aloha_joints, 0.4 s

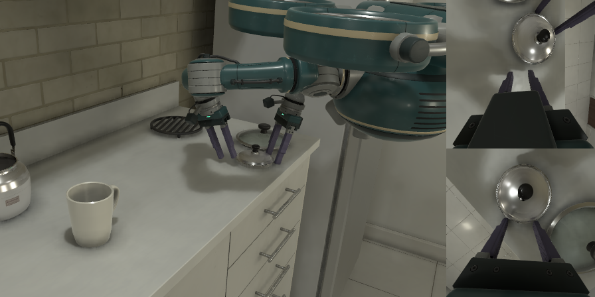R joints 74 -15 -93 70 -103 71 -6, 272 165 14, -1 26 -97, 100 4 0, 55. L joints 56 85 -71 101 107 -76 -35, 259 316 34, -8 -37 -93, -70 -64 31, 32. Torso joints 599. Camera -850 676 523, 88 -28 -38, -28 -96 6
[0.979, 1.478, -1.234, 1.758, 1.868, -1.321, -0.614, 0.40, 1.299, -0.265, -1.629, 1.227, -1.794, 1.237, -0.103, 0.69, 0.599]

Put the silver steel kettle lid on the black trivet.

[0.945, 1.454, -1.236, 1.578, 2.046, -1.337, -0.530, 0.23, 1.299, -0.265, -1.629, 1.226, -1.793, 1.237, -0.105, 0.69, 0.599]
